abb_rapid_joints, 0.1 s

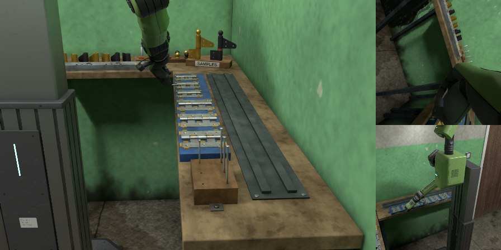R joints -35 28 98 -18 -11, 295 -355 18, 22 -45 -87, 89 45 0, 0, tips 18 39 106, 19 51 107, 7 43 68, -10 41 61. Torso joints 920. Base. Camera -1047 -430 406, 93 0 -37, 0 -100 0
MoveAbsJ [-34.5,28.2,97.7,-18.4,-11.2], vmax, fine, tool0;
g_MoveTo 0.0;
Set_thumb [17.6,39.0,105.9];
Set_index [19.3,50.9,107.3];
Set_middle [6.6,43.5,68.4];
Set_ring [-9.9,40.7,60.9];
Set_torso [920.1];
Set_base [0.0,0.0,0.0];

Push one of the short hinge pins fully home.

MoveAbsJ [-34.5,30.5,96.5,-17.6,-8.3], vmax, fine, tool0;
Set_thumb [17.3,40.3,105.1];
Set_index [19.3,49.6,106.5];
Set_middle [6.6,43.4,68.5];
Set_ring [-9.9,40.7,61.6];
